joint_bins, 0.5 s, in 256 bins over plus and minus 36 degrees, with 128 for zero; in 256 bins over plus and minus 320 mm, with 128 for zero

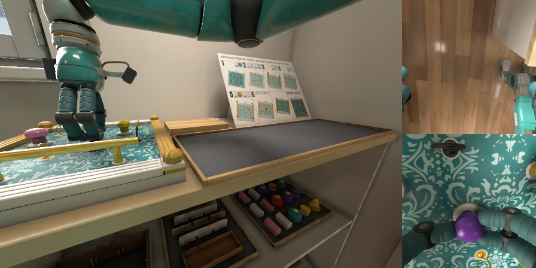R joints 116 31 -71 87 -85 92 81, 474 56 837, -9 3 -100, -100 0 9, 18, tips 0 -19 128, 12 16 130, -12 15 130. L joints 98 124 -53 131 -65 94 -52, 330 396 954, -2 8 -100, 2 -100 -8, 126, tips 0 75 145, 12 -74 147, -12 -74 147. Torso joints 354. Base. Head -23 17. Camera 177 -36 920, 88 -37 -30, -39 -92 0

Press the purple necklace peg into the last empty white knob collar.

129 128 128 127 128 128 128 6 128 124 130 128 132 130 128 132 131 128 128 128 128 128 128 128 255 128 128 128 128 128 128 128 128 128 128 128 128 128 128 128
